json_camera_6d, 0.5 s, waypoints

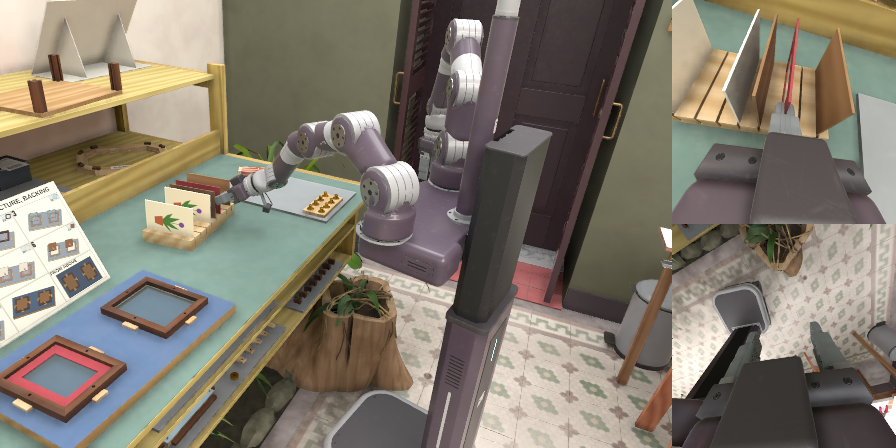R 312 -175 1711, -6 88 47, 58 -35 73, 71. L -373 -78 1617, -86 30 41, 26 -42 87, 2. Base. Camera 786, 6 -89 -46
{"right": {"position": [0.312, -0.175, 1.711], "rotation": [-0.811, -0.319, 0.490, 0.582, -0.349, 0.735], "gripper": 0.071}, "left": {"position": [-0.373, -0.078, 1.617], "rotation": [-0.434, -0.855, -0.283, 0.261, -0.420, 0.869], "gripper": 0.002}, "base": [0.000, 0.000, 0.000]}

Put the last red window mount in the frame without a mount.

{"right": {"position": [0.312, -0.175, 1.711], "rotation": [-0.811, -0.319, 0.490, 0.582, -0.349, 0.735], "gripper": 0.071}, "left": {"position": [-0.364, -0.096, 1.605], "rotation": [-0.434, -0.855, -0.284, 0.261, -0.421, 0.869], "gripper": 0.000}, "base": [0.000, 0.000, 0.000]}
